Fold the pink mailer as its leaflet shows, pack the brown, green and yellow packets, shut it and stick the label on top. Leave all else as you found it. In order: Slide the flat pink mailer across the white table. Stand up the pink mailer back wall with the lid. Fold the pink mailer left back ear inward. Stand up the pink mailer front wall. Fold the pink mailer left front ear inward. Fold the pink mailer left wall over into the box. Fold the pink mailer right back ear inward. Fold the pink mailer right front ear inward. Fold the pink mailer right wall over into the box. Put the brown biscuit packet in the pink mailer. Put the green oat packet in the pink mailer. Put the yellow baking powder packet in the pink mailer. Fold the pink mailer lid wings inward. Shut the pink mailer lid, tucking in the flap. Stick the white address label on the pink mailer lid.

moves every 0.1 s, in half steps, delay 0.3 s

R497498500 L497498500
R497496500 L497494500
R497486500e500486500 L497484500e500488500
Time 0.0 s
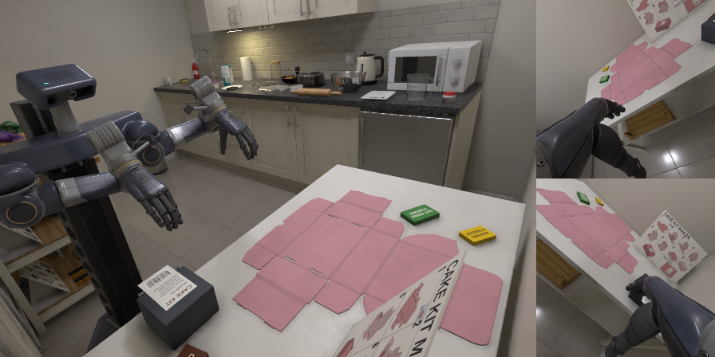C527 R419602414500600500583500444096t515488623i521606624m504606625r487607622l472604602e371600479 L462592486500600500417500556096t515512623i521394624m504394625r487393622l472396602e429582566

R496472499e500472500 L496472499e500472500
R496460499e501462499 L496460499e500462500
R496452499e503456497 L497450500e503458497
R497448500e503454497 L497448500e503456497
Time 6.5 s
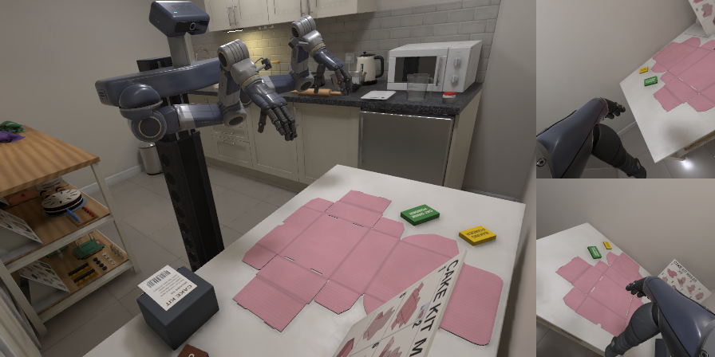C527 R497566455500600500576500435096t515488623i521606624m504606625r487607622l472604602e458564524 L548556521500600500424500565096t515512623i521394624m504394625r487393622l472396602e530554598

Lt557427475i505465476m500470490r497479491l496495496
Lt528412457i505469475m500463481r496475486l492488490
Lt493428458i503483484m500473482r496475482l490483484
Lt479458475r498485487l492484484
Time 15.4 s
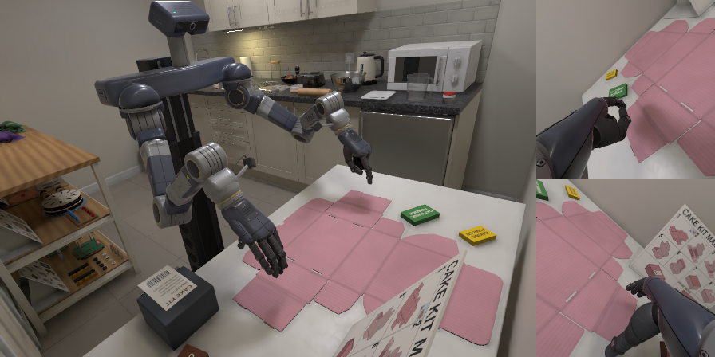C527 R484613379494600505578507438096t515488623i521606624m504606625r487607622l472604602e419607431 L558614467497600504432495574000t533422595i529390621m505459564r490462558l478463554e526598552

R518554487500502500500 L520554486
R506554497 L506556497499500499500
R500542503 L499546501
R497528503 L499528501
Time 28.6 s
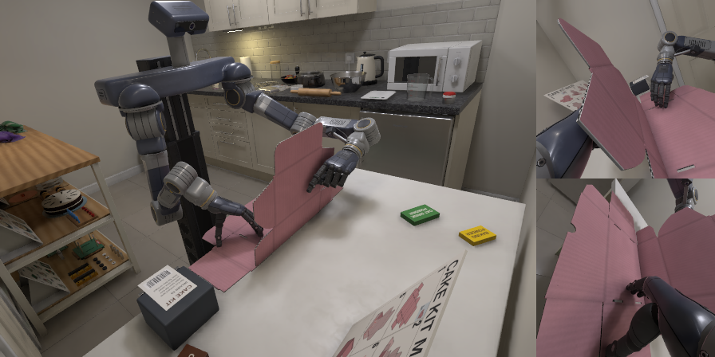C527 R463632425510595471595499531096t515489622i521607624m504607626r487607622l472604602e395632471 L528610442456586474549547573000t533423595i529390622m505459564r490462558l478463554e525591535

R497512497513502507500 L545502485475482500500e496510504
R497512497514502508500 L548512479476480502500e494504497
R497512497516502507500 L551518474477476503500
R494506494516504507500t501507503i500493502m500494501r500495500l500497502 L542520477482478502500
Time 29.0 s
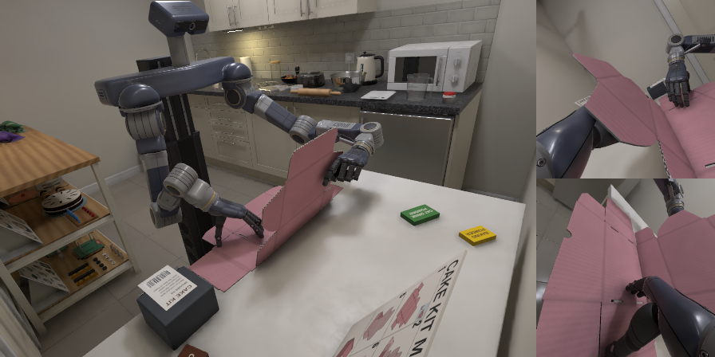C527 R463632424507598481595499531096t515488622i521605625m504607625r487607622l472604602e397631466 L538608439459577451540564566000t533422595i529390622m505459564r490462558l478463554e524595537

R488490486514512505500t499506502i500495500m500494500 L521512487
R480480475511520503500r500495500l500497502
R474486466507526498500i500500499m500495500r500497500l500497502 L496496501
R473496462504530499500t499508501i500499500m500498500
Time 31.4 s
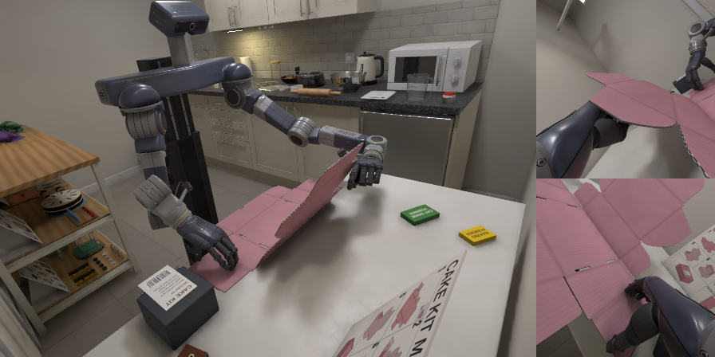C527 R450632404503600498597497475089t515494625i521598625m505598625r488599622l472598606e397630461 L550611433468566432528575560000t533422594i529390622m505459564r490462558l478463554e522595534

Rt498502500m497500501 L475490512507508498500
L445478528518518498500
Rt498503500 L431470536525522497500
L428470536525524497500
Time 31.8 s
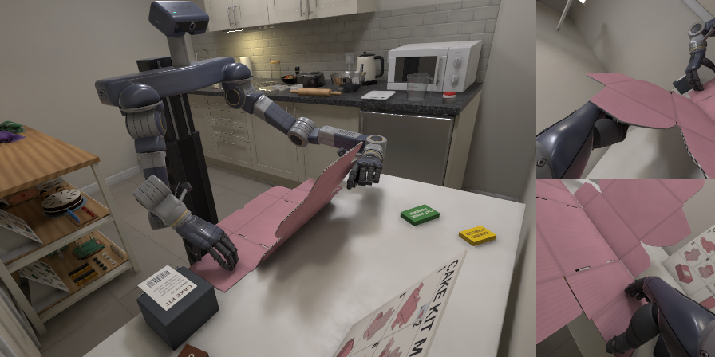C527 R450632404503600498597496475089t515494624i521598625m505598625r488599622l472598606e396630461 L549611434467566433529575560000t533422594i529390622m505459564r490462558l478463554e522596535

L434482528527520498500e513490518
Rt499503501 L441496518531516500500
L444504509534514499500
L445510505535512501500
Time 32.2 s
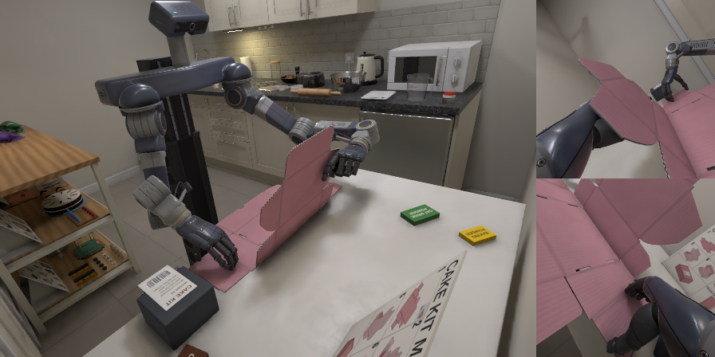C527 R450632404504600498597496475089t515495624i521598625m504599625r488599622l472598606e396630461 L534606443459578452541563567000t533422594i529390622m505459564r490462558l478463554e523598541

L445518502533510501500
L445528502527506501500
L446546501520502503500
L449562501513498501500
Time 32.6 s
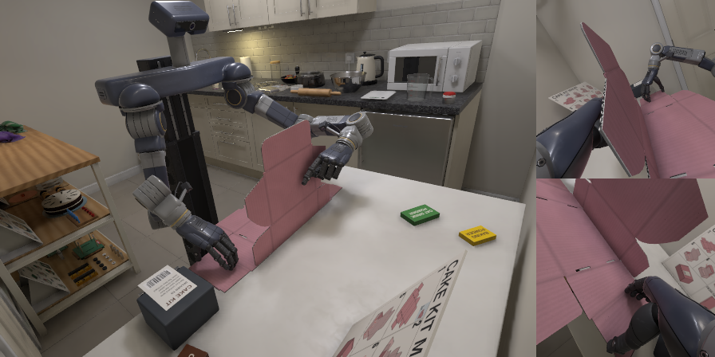C527 R450632404503600498597496475089t515495624i521598625m504599625r488599622l472598606e396630461 L521608447455587480548542577000t532422594i529390622m505459564r490462558l478463554e525594540

L459568505504496496500e485538524
Rt499504501 L469566512501496490500
L478552515500494480500
L483534512498494470500
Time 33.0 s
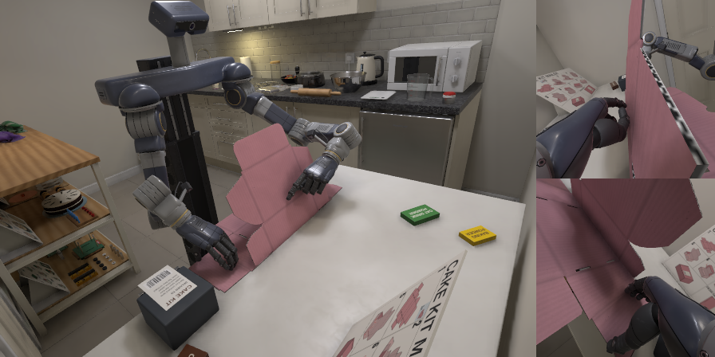C527 R450632404503600498597496475089t515495624i521598625m504599625r488599622l472598606e396630461 L511619448455589489548534581000t532422594i529390622m505459564r490462558l478463554e523598541

L487520507497494466500t501501502i500499499
L490518504499494466500
L489520503501494470500i499503501
L487522502504496476500t501504505i499505502
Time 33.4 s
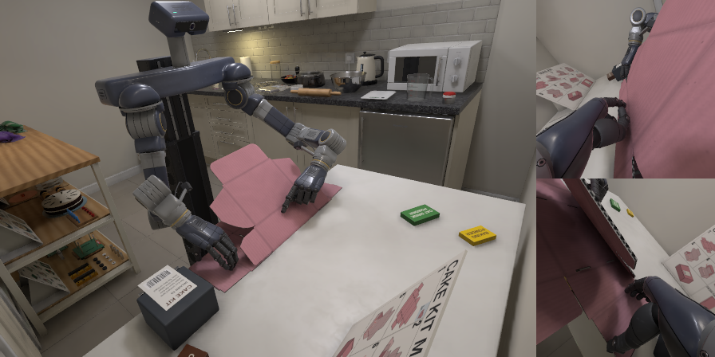C527 R450632404503600498597497475089t515495624i521598625m504599625r488599622l472598606e397630461 L508628451471595486549527583000t532420592i529387620m505459564r490462558l478463554e520605549

Rt500504501 L489520500504500484500i500506502
Lt501505506i500507503
Lt502506507i501507503
Lt502507507i501508503
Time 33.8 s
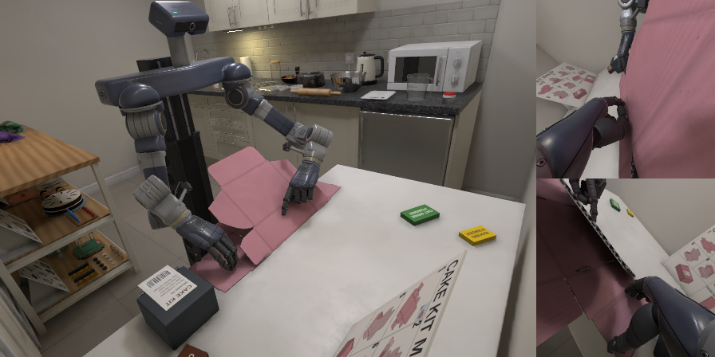C527 R450632404503600498597496475089t514495624i521598625m504599625r488599622l472598606e397630461 L508628451489598483549520585000t532419591i528384619m505459564r490462558l478463554e520606553

Rt501504501 Lt502507507i501509503
L493520499t502507507i501510504
Lt502507507
Rt501504501 Lt502507507
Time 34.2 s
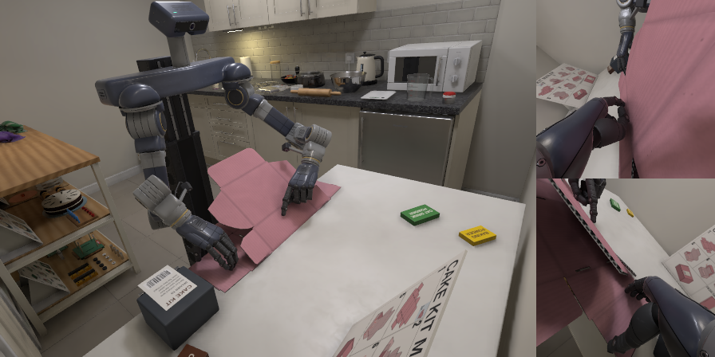C527 R450632404503600498597497475089t514495624i521598625m504599625r488599622l472598606e397630461 L508628451489598483549520585000t532420593i528385619m505459564r490462558l478463554e520606553

L494522500506502494500i501511504
Lt502507506i501512504
Rm498499501 Li501513504
Rt502504501
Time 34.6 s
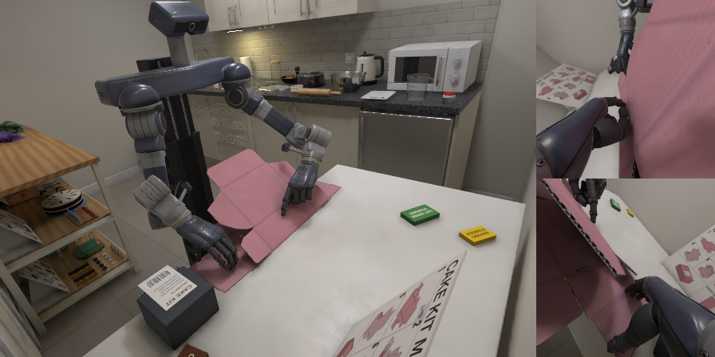C527 R450632404503600498597497475089t514495625i521598625m504599625r488599622l472598606e397630461 L508628451489598483549520585000t533422594i529387620m505459564r490462558l478463554e520606553

Li500513504
Lt501505505i500513505
Li500514505
hold
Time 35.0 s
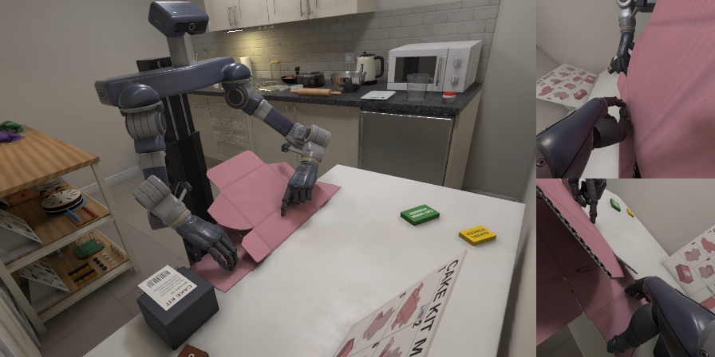C527 R449632404503600498597497475089t515495625i521598625m504599625r488599622l472598606e397630461 L507628451489598482548521585000t533423595i529388620m505459564r490462558l478463554e520606553

Lt500504504i500513504
hold
L497520503i500513504
Rt502503500 Lt500503503
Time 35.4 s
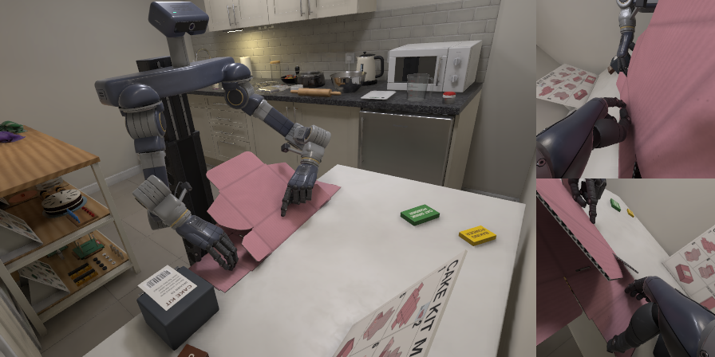C527 R449632404503600498597497475089t515495625i521598625m504599625r488599622l472598606e397630461 L507628451489598482548521585000t533423596i529389621m505459564r490462558l478463554e520606553

Li500514504
Rm498498500 Lt500502502
hold
Rm498498501 Li500515504
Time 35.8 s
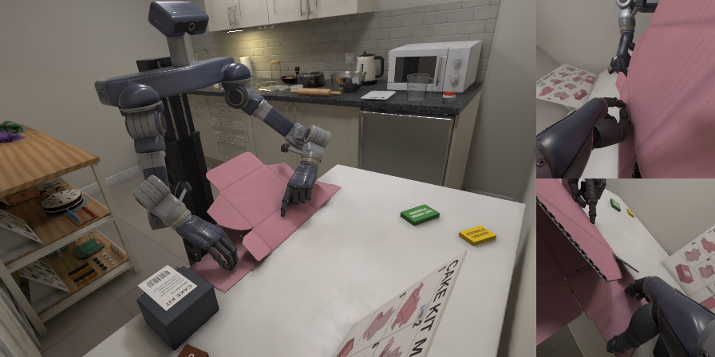C527 R449632404503600498597497475089t515495624i521598625m504599625r488599622l472598606e397630461 L507629451489598482548521585000t533424596i529389621m505459564r490462558l478463554e520607553

Lt500501501
Li500516504
Rt501504501
hold
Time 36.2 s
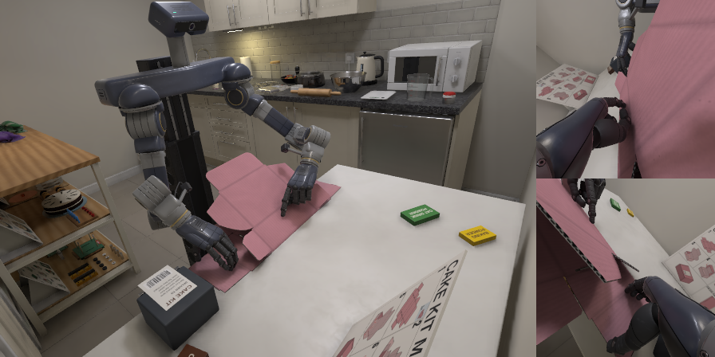C527 R449632404503600498597497475089t515495624i521598625m504599625r488599622l472598606e397630461 L507629451489598482549521585000t533424596i529388621m505459564r490462558l478463554e520607553

Lt499500500i500517504
Rt501504502m498497502
Li501517505
Lt500499499
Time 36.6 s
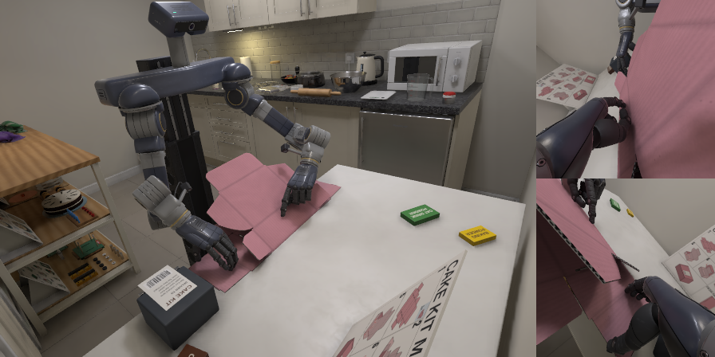C527 R449632404503600498597496475089t515495624i521598625m504599625r488599622l472598606e397630461 L507629451489598482549521585000t533424596i529388621m505459564r490462558l478463554e520607553

Li501518505
Li500519505
hold
Rt501504500m498498500 Li500520505
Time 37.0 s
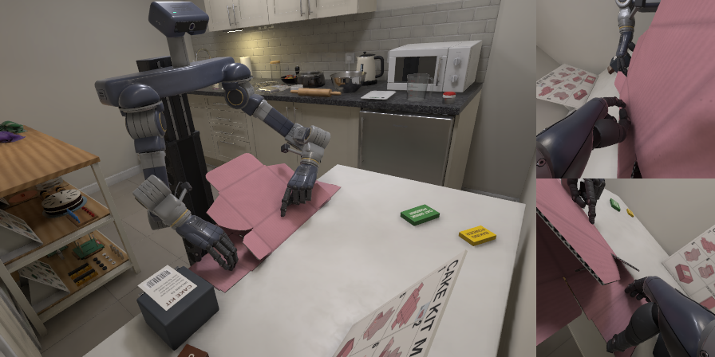C527 R450632404503600498597497475089t515495625i521598625m504598626r488599622l472598606e397630461 L507629451489598482549521585000t532423596i529388620m505459564r490462558l478463554e520607553

hold
hold
Li500520506
hold
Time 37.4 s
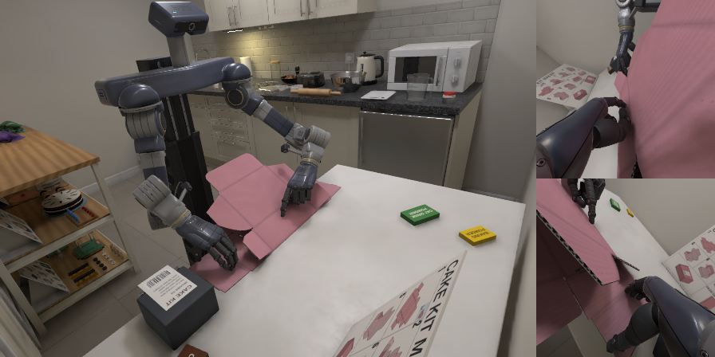C527 R450632404503600498597497475089t515495625i521598625m504599625r488599622l472598606e397630461 L507629451489598482548521585000t532423595i529389621m505459564r490462558l478463554e520607553

Li500521506
Li500520505
hold
Rm498497502
hold
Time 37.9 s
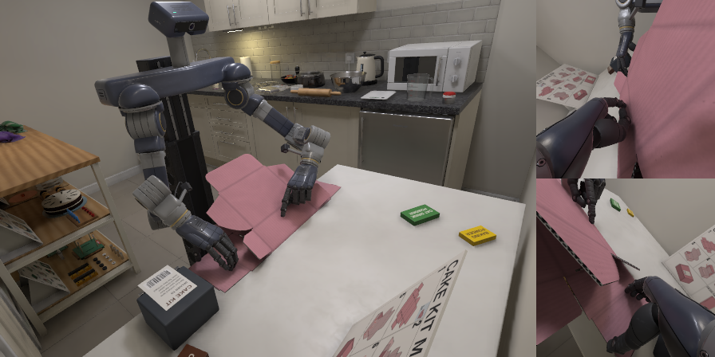C527 R449632404503600498597497475089t515495624i521598625m504599625r488599622l472598606e397630461 L507629451489598482548521585000t532423595i529389621m505459564r490462558l478463554e520607553

L500518503
hold
hold
Rt501504501
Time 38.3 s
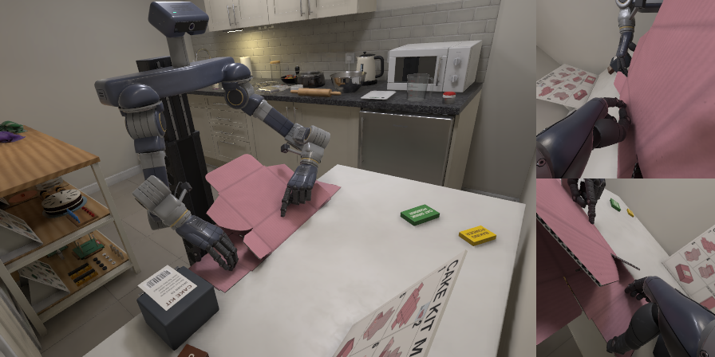C527 R449632404503600498597496475089t515495624i521598625m504599625r488599622l472598606e397630461 L507629451489598482548521585000t532423595i529390621m505459564r490462558l478463554e520607553

hold
hold
Li499519504
Rm498496501
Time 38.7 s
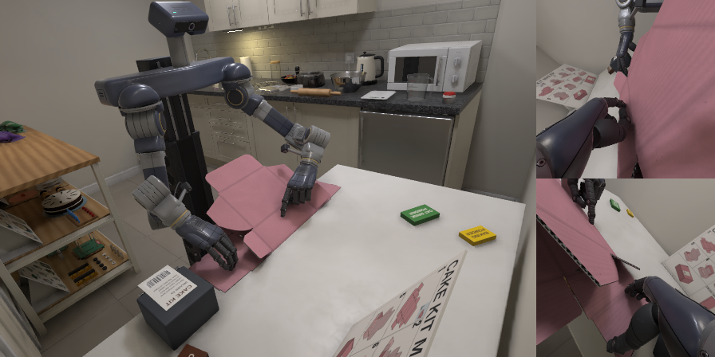C527 R449632404503600498597496475089t515495624i521598625m504599625r488599622l472598606e397630461 L507629451489598482548521585000t532423595i529390621m505459564r490462558l478463554e520607553

Li499520504
hold
L501514501507504501500
L504512499509508517500
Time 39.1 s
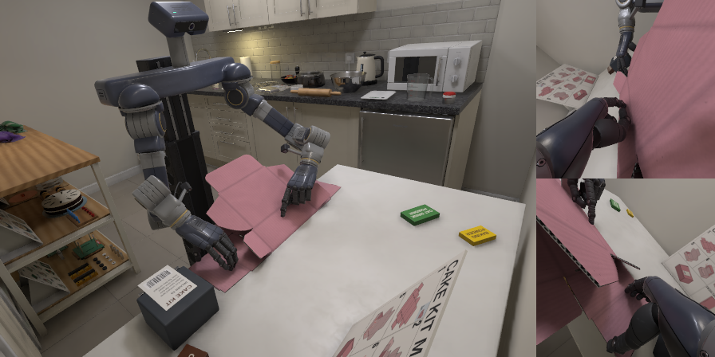C527 R449632404503600498597496475089t515495624i521598625m504599625r488599622l472598606e397630461 L507629451489598482549521585000t532423595i529390621m505459564r490462558l478463554e520607553

Rt501505502 L506508497509510528500
L506502497508512530500i501518503
Rm498497501 L508498497506512531500
L514494500505510530500i501512502
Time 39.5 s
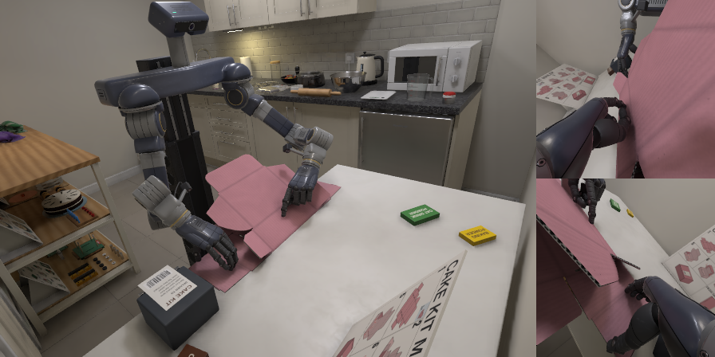C527 R450632404503600498597496475089t515495624i521598625m504599625r488599622l472598606e397630461 L507629451482597483548523584000t532423595i528393622m505459564r490462558l478463554e520607552

L528488505505508521500i501507501
L553478515502504510500i500504501e522468491
Rt500505500 L572478520i500500501
Rm498498501 L582484521i500491499
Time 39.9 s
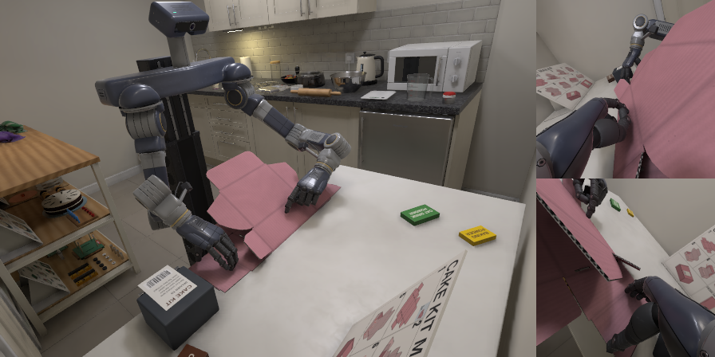C527 R450632404503600498597497475089t515495625i521598625m504598625r488599622l472598606e397630461 L509628451458590488547533582000t532423595i528406625m505459564r490462558l478463554e520605547

L581494520499498496500i500487498
Rt501506500 L581502517493492493500i500486497
L582508516489486489500i500489497
Rt501506501 L581514514483482483500
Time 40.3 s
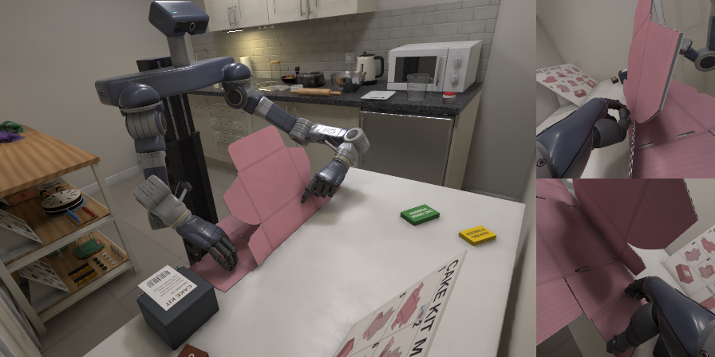C527 R450632404503600498597497475089t515495624i521598625m504598625r488599622l472598606e397630461 L524624455454588489547535581000t532423595i529407626m505459564r490462558l478463554e524598545

L564514509483484486500
L530510504491492492500
Rm499497501
Rt501506502
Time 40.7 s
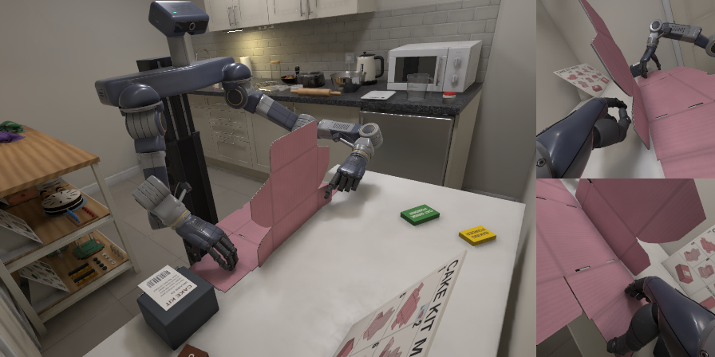C527 R449632404504600498597496475089t515495624i521598625m504599625r488599622l472598606e396630461 L542626459463590477542539582000t532423595i529391622m505459564r490462558l478463554e526596548

hold
hold
L500498517504486496500e498514542
L502496538510472490500
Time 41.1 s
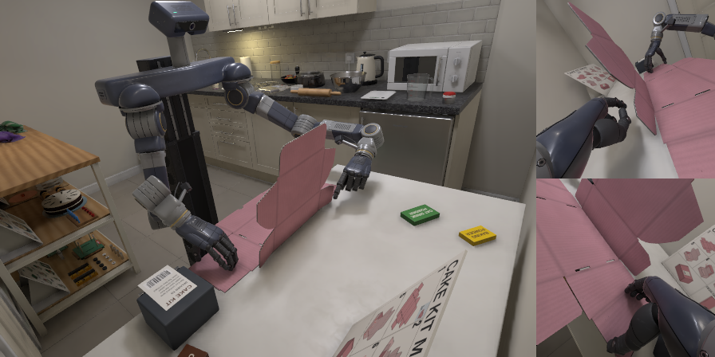C527 R449632404503600498597496475089t515495624i521598625m504599625r488599622l472598606e396630461 L547627459467590472541540582000t532423595i529391622m505459564r490462558l478463554e526597549

L502494547510468487500
L502494544510468487500
Rm498497501 L501494542511468489500
L501494542511468489500
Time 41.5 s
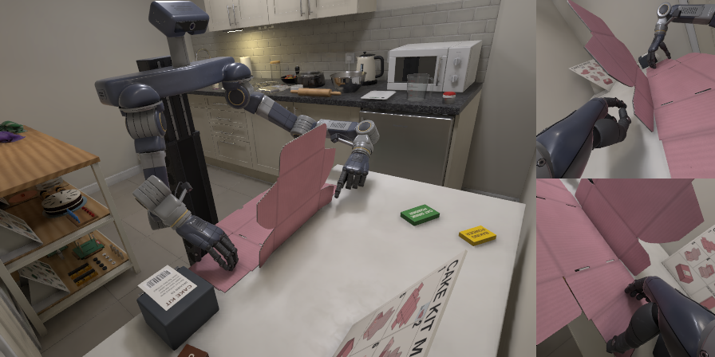C527 R450632404503600498597497475089t515495624i521598625m504598625r488599622l472598606e397630461 L547627464473592472533536587000t532423595i529391622m505459564r490462558l478463554e525600558

L502496541510468487500
L499496535508470489500
L488498516507478490500
L473502493506484494500e489508511
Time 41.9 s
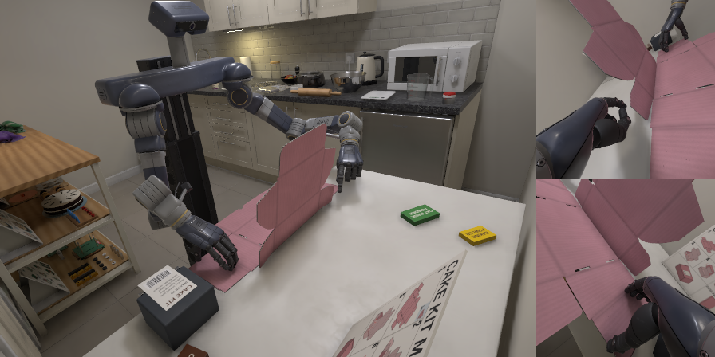C527 R450632404503600498597497475089t515495624i521598625m504599625r488599622l472598606e397630461 L549625474489596475513526596000t532423595i529391622m505459564r490462558l478463554e520606572

L457514487e486514506
L446524492501498499500e473524507
L437530511
L431530525
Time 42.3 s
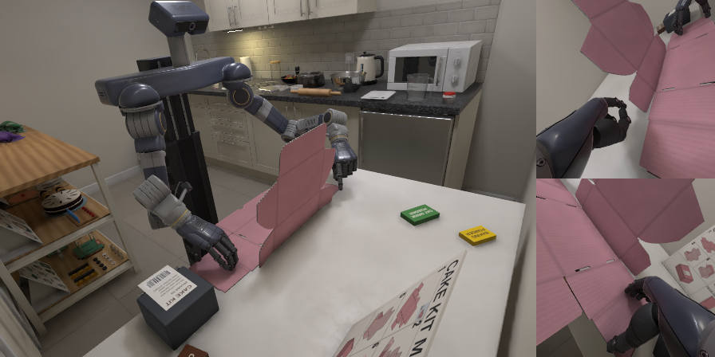C527 R450632404503600498597497475089t515495624i521598625m504599625r488599622l472598606e397629461 L547625479500598479497521598000t532423595i529391622m505459564r490462558l478463554e515610578

L424518515
L418504496i501500500
L420500473504496501500
Rm499497502 L426500456506488500500i502499499
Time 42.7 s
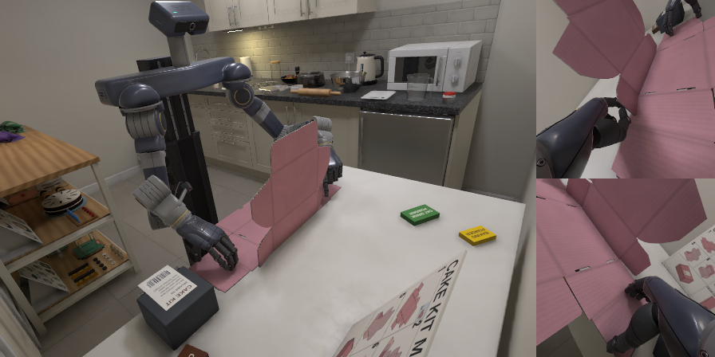C527 R450632404503600498597497475089t515495624i521598625m504598625r488599622l472598606e397630461 L534631481501598479495521598000t532423595i528390622m505459564r490462558l478463554e505617581

L440498447506480500500i502499499
L454498444506472500500i502498499
L469500448503468500500i502498499
Rm499497501 L480500458500468500500e506500459
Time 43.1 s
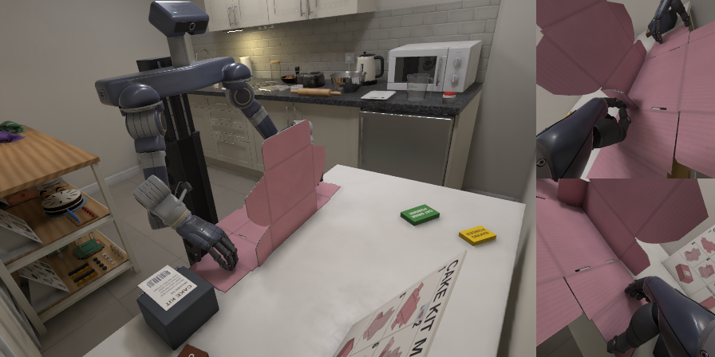C527 R450632404503600498597497475089t514495624i521598625m504599625r488599622l472598606e397630461 L517632477502598480491520598000t532423595i528391622m505459564r490462558l478463554e498623578

L488500475500480500500i501498499e508498474
L496500487
Rt501506501 Li500499500
L500500500500502500500
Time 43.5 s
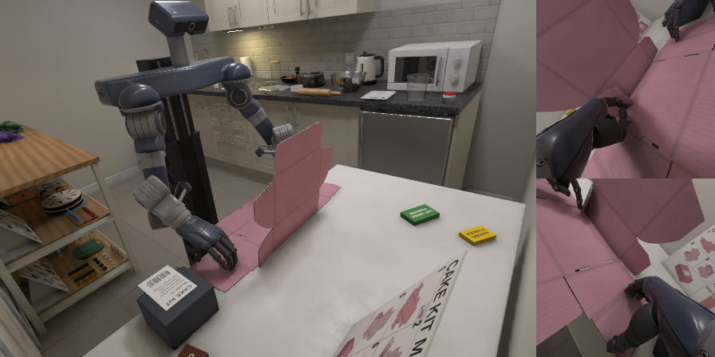C527 R449632404503600498597496475089t515495625i521598625m504599626r488599622l472598606e397630461 L510631467506598484468517593000t532423595i529391621m505459564r490462558l478463554e500623568

L504494513500512500500i500499500
L510488527500522500500
L512484534500526500500i500498500
R497520500 L513484535500528500500
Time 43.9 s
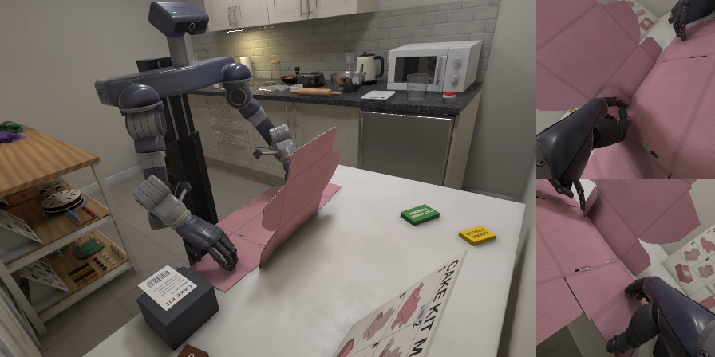C527 R449632404503600498597496475089t515495624i521598625m504599626r488599622l472598606e397630461 L510631466506598484466517593000t532423595i530390621m505459564r490462558l478463554e501623566

R500500503 L520480534501524501500i499499500
R507478510m499497500 L527476535503520500500i499500500
R527464532t501504500 L529474536501520499500i499501500
R543458556t500497499m501502499 L528472541500520500500i500501500
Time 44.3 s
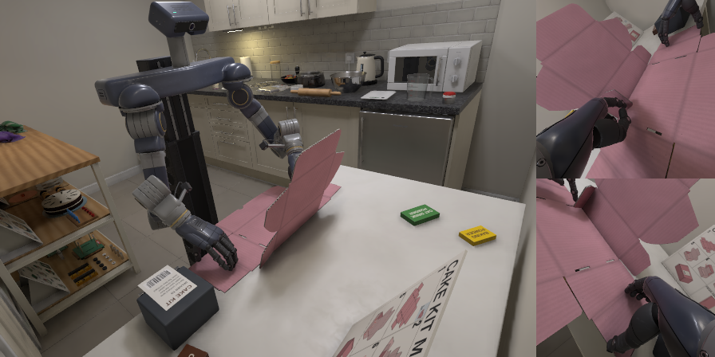C527 R449632404503600498597497475088t515495624i521598625m504599626r488599622l472598606e397630461 L512628473503598482484518597000t532423595i530389621m505459564r490462558l478463554e502622573

R552460567t499495499 L529472542499518501500
R549468564 L527476538500518500500e522474524
R529482539t500497500 L516486521
R509494511 L503496506501504501500
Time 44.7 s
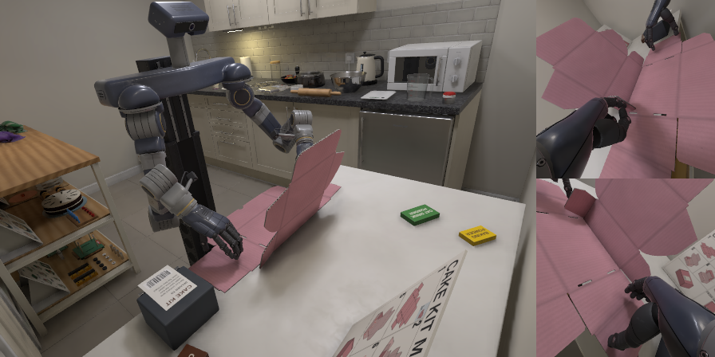C527 R455626410503600500597497474082t516500625i521598625m503596626r488599622l472598606e398629459 L519623481501599483500517599000t532423595i528390622m505459564r490462558l478463554e506617579

hold
hold
R499500501
hold
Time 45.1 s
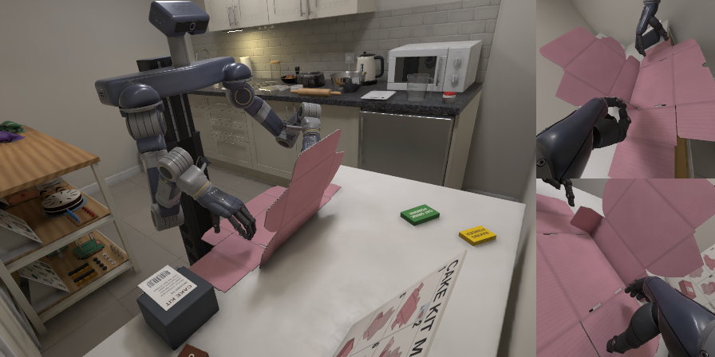C527 R462621419502600499597497474088t515495624i521598625m504598625r488599622l472598606e401629458 L523619486499599483508517598000t532423595i529390621m505459564r490462558l478463554e509614582

L499500504
R499502501 L499502504
hold
hold
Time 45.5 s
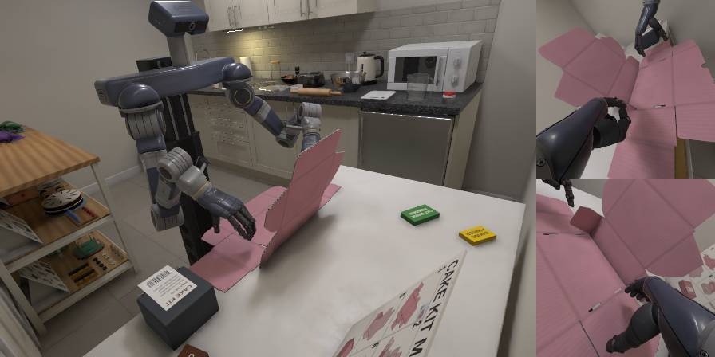C527 R462621419503600499597497475088t515495625i521598625m504598625r488599622l472598606e401629458 L522619486499599483509517598000t532423595i529390621m505459564r490462558l478463554e509614582

hold
B497498500
B488493500
B476486500
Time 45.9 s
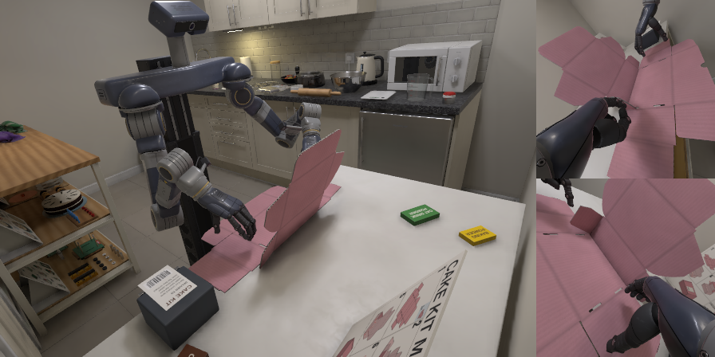C527 R462622419503600499597497475088t515495625i521598625m504598625r488599622l472598606e401629459 L522620486499599483509517598000t532423595i529390621m505459564r490462558l478463554e509614583

B464479500
B456474500
B453473500
B455474499
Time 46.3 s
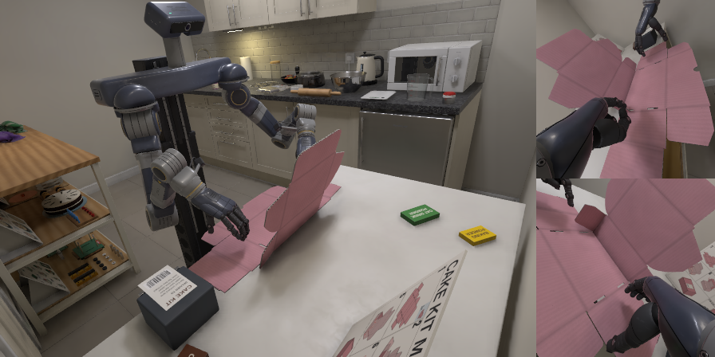C527 R452622421502600499597498475088t515495625i521598625m504598625r488599622l472598606e389629461 L512620488498599483508517598000t532423595i529390621m505459564r490462558l478463554e498614585

L506502500 B462478499
B472484500
B485491500
hold
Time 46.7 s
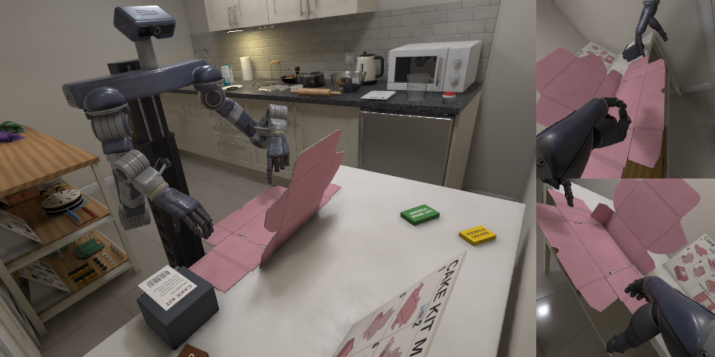C527 R430621424503600499597497474088t515495625i521598625m504598625r488599622l472598606e372629464 L490619492499599483509517598000t532423595i529390621m505459564r490462558l478463554e480614588

hold
hold
hold
hold
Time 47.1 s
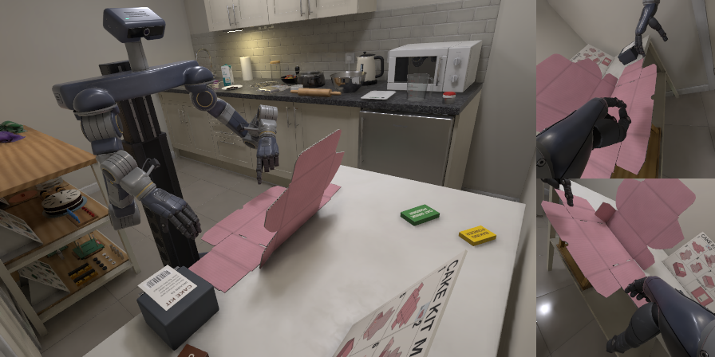C527 R424621425503600499597497474088t515495625i521598625m504598625r488599622l472598606e362629466 L484619493499599483509517598000t532423595i529390621m505459564r490462558l478463554e471614589

hold
hold
hold
hold
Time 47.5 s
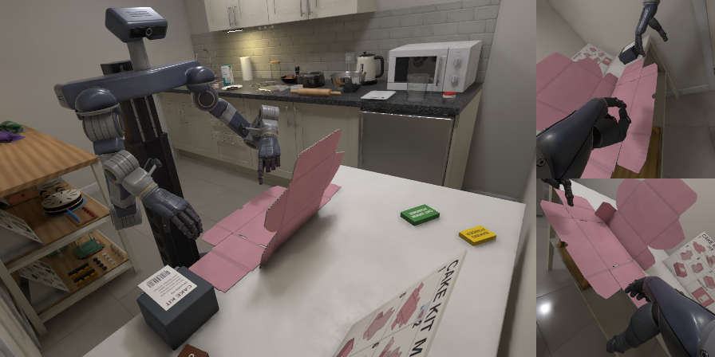C527 R424621425503600499597497474088t515495625i521598625m504598625r488599622l472598606e363629466 L484619493499599483509517598000t532423595i529390621m505459564r490462558l478463554e471614589

hold
R535496475500494500500 L504498510497506492500
R571496449501490501500 L513500518494514486500
R585496441500488503500 L517502520493516485500
